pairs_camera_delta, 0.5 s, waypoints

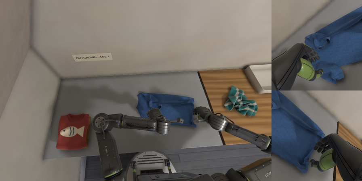R 401 176 867, 0 53 85, 2 -85 53, 31, tips 15 24 124, 21 70 125, 4 69 125, -12 70 122, -28 72 109. L 129 184 838, 1 54 84, 16 83 -53, 30, tips 15 -24 124, 21 -69 126, 4 -69 125, -13 -70 122, -27 -72 109. Base. Camera 920, 0 -46 -89

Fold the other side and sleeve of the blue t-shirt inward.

R: position x=-5 y=+19 z=+3 rotation rx=+1.4 ry=-0.9 rz=-0.1 grip=+1 thumb thumb_x=+0 thumb_y=+0 thumb_z=+0 index index_x=+0 index_y=+1 index_z=+0 middle middle_x=+0 middle_y=+1 middle_z=+0 ring ring_x=+0 ring_y=+0 ring_z=+0 little little_x=+0 little_y=+0 little_z=+0 | L: position x=-7 y=+32 z=+3 rotation rx=+3.0 ry=-8.1 rz=-13.5 grip=-1 thumb thumb_x=+0 thumb_y=+0 thumb_z=+0 index index_x=+0 index_y=+0 index_z=+0 middle middle_x=+0 middle_y=+0 middle_z=+0 ring ring_x=+0 ring_y=+1 ring_z=+0 little little_x=+0 little_y=+0 little_z=+0 | base forward=+0 left=+0 turn_left=+0.0
